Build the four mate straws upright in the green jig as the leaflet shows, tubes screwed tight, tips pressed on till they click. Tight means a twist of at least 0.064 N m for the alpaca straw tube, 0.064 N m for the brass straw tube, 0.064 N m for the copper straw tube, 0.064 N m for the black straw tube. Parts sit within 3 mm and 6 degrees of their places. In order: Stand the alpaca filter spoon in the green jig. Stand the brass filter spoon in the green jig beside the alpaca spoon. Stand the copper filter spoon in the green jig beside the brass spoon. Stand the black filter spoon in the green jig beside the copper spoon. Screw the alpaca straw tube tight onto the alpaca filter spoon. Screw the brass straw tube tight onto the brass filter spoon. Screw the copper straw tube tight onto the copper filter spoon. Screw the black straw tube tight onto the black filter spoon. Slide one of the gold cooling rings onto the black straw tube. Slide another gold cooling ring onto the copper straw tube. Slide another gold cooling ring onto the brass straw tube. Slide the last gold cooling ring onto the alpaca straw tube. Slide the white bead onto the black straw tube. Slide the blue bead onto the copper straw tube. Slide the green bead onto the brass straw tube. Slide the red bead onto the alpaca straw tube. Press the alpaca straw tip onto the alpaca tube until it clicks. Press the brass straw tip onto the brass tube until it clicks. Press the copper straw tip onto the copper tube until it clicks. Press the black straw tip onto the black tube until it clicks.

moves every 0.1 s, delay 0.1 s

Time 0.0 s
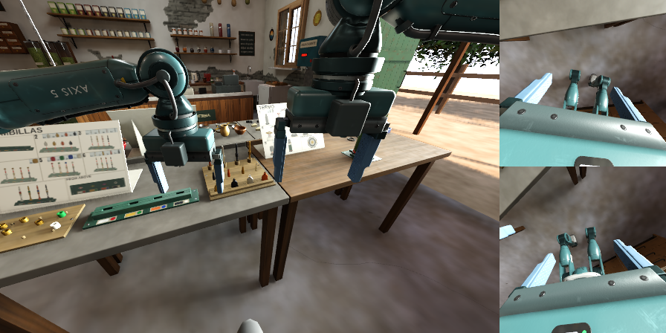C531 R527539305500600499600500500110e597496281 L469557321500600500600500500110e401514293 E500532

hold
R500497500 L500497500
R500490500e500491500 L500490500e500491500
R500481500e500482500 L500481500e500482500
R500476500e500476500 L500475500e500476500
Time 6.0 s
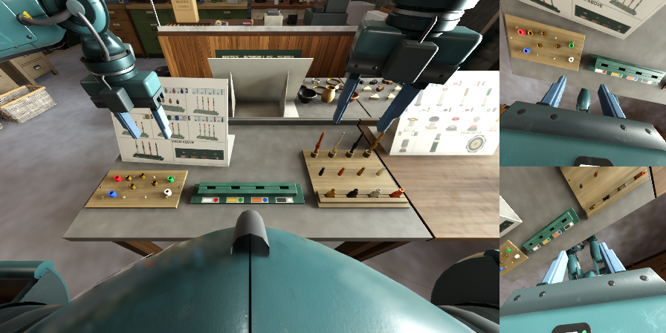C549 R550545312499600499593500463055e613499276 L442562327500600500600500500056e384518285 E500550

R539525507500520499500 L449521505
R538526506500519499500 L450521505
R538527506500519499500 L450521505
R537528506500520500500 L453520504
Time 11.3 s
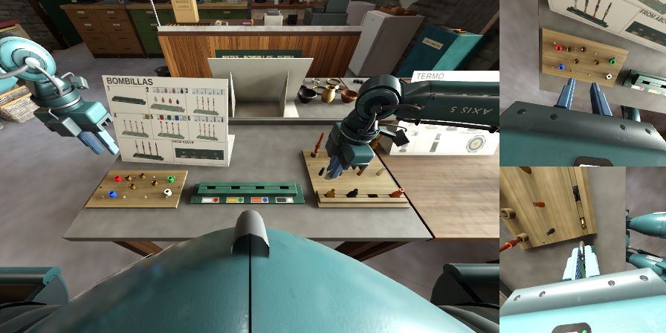C549 R555592321501600499500499400010e618522284 L406578330500600500600500500030e371530265 E500550

R442506503e455496538
R443506503
R443507503
R442508503
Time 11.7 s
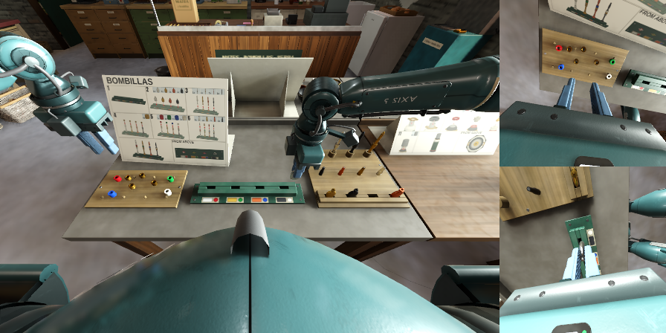C549 R531594323501600499499499400010e599520300 L406577330500600500600500500030e371529265 E500550

R442509503
R443510503
R443510503e446507515
R444511504e444508511
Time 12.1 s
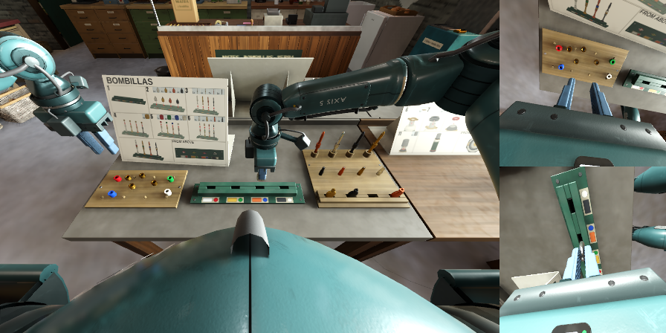C549 R507597324501600499499499400010e578523311 L406578330500600500600500500030e371529265 E500550

R444512504e446509506
R445513503
R448512503
R458510503
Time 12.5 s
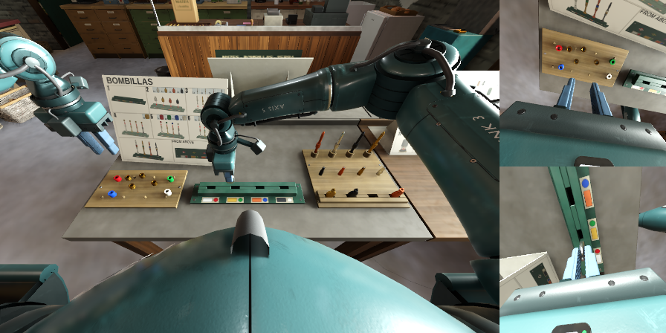C549 R483602325501600499499499400010e554527314 L406578330500600500600500500030e371529265 E500550

R470507503
R485504503
hold
hold
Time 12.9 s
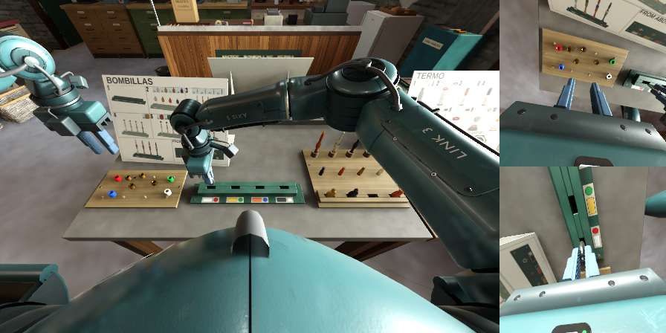C549 R470605326501600499499499400010e541531312 L406577330500600500600500500030e371529265 E500550

hold
R500500500
hold
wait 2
R500503500
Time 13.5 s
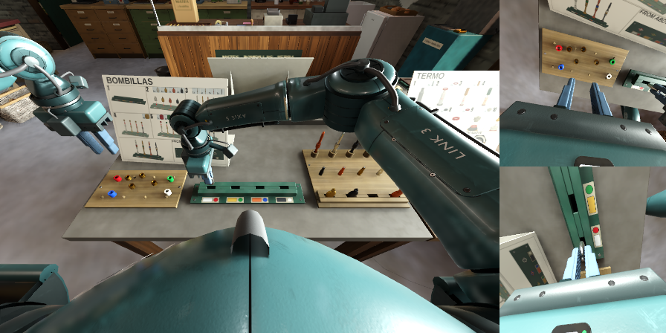C549 R469606326500600499500499400010e541531312 L406577330500600500600500500030e371529265 E500550

R500507499
R500511499
R500512499
R500513500
